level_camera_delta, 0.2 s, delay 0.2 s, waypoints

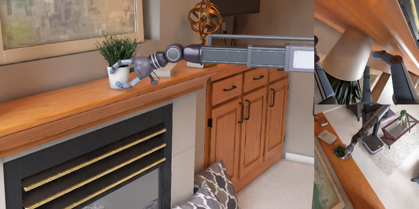R -149 370 1999, -89 42 19, -21 0 -98, 95, tips 0 -109 129, 21 12 147, -28 17 147. Camera 1473, 0 23 97, 100 -1 0

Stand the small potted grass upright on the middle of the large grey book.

R500500500500499500484t500514511i495497501m504497502
